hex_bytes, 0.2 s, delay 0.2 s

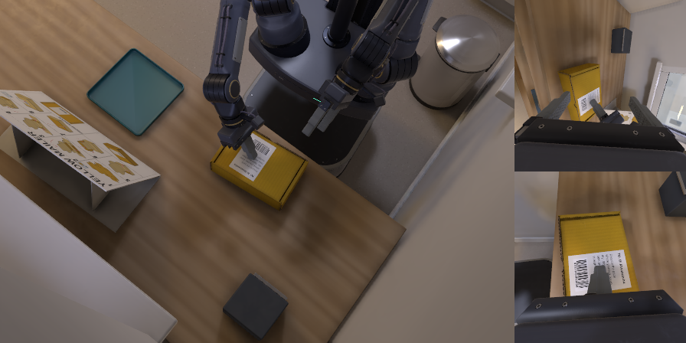R 61 1432 533, 36 84 -42, -59 -15 -80, 0. L 213 1312 559, -50 61 -62, -43 -79 -44, 110. Base. Camera 1513, 5 95 32, 100 -5 0

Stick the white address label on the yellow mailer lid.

84A7E3781800800800FF180C8007FD800800800000800800800
